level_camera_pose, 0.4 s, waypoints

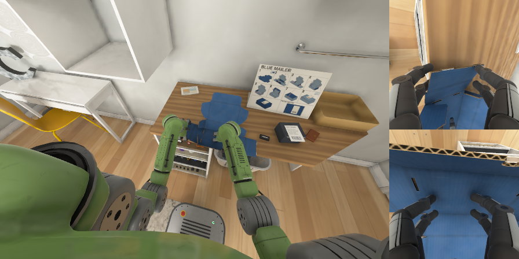R 155 698 436, 7 91 41, -98 -1 18, 64, tips 18 -41 146, 18 39 145, -18 42 147, -18 -41 147. L -77 673 492, 15 86 49, 17 -51 84, 79, tips 18 47 147, 18 -48 147, -18 -52 146, -18 48 147. Base. Camera 722, -2 80 59, 100 3 0
R539674359507591541402499518064t500500500i500500500m500500500r500500500 L481668373515586549517449584079t500500500i500500500m500500500r500500500 B500500500

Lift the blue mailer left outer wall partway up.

R539678358507591540402500517068t501499501i500503501r500501500 L476660374517583553524444579068t500494500i500509500m500511501r500490500
